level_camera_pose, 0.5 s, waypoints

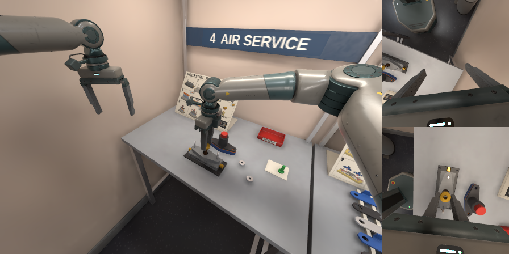R 70 446 455, 0 100 0, 59 0 81, 35. L -304 290 490, 0 100 0, -100 0 7, 128. Base. Camera 1402, 0 60 80, 100 0 0
R517611364500600500559500581035 L424573372500600500400500507128 B500500500

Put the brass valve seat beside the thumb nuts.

R519606363500600500559500581025
